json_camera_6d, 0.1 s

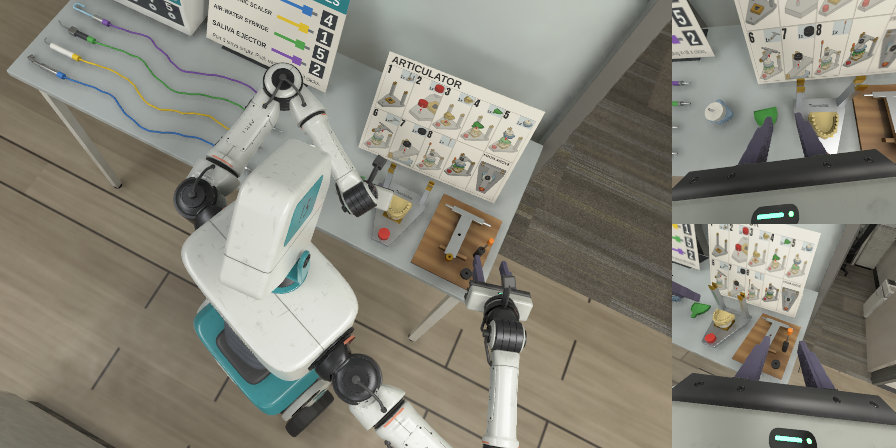R 359 95 1293, 12 -47 87, 98 21 -3, 52. L 88 -102 1441, 14 -19 97, 94 33 -7, 42. Base. Camera 1426, 5 -36 -93
{"right": {"position": [0.359, 0.095, 1.293], "rotation": [0.171, -0.858, -0.484, 0.978, 0.209, -0.026], "gripper": 0.052}, "left": {"position": [0.088, -0.102, 1.441], "rotation": [0.305, -0.926, -0.224, 0.942, 0.328, -0.072], "gripper": 0.042}, "base": [0.000, 0.000, 0.000]}

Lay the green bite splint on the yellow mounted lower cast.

{"right": {"position": [0.360, 0.095, 1.293], "rotation": [0.170, -0.858, -0.484, 0.977, 0.209, -0.027], "gripper": 0.052}, "left": {"position": [0.056, -0.096, 1.466], "rotation": [0.259, -0.905, -0.336, 0.954, 0.294, -0.056], "gripper": 0.042}, "base": [0.000, 0.000, 0.000]}
